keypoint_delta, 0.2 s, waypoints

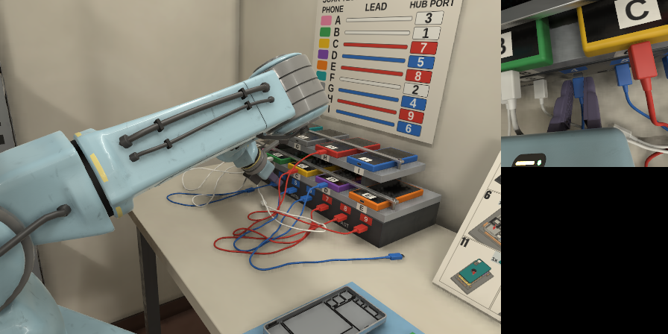R 79 354 873, 62 67 41, 54 0 -84, 15. Base. Camera 1213, 1 34 94, 100 -3 0

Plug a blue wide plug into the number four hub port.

R506500504503500495497500504 B500500500
